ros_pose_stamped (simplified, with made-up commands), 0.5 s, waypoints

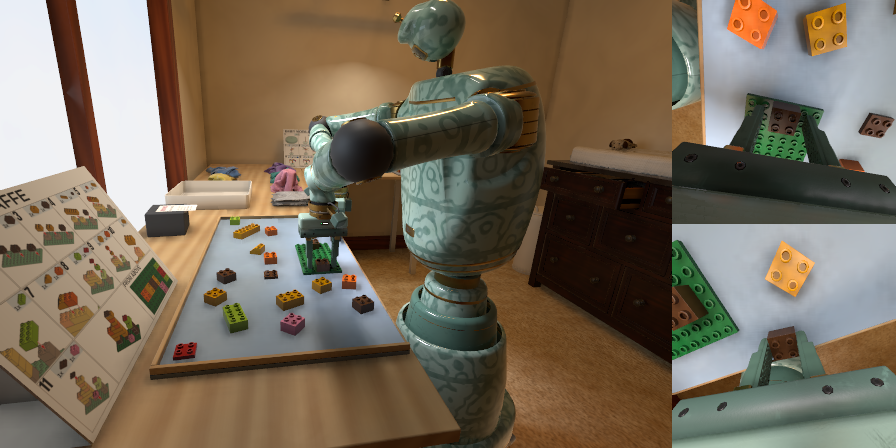R 331 -161 26, 0 0 -100, -15 -99 0, 30. L 405 61 32, 0 0 -100, 100 3 0, 48. Base. Camera 526 848 377, -18 -94 -30, -98 18 3
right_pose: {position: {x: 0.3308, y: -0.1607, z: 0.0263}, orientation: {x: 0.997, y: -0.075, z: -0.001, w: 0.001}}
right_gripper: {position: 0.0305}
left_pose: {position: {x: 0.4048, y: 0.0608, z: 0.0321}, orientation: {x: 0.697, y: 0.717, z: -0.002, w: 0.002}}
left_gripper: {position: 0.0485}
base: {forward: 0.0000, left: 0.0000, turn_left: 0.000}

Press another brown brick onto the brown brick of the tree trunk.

right_pose: {position: {x: 0.3660, y: -0.1005, z: 0.0754}, orientation: {x: 0.999, y: -0.033, z: -0.023, w: -0.024}}
right_gripper: {position: 0.0207}
left_pose: {position: {x: 0.3864, y: 0.1220, z: 0.0632}, orientation: {x: 0.655, y: 0.756, z: -0.001, w: 0.003}}
base: {forward: -0.0001, left: 0.0000, turn_left: 0.000}
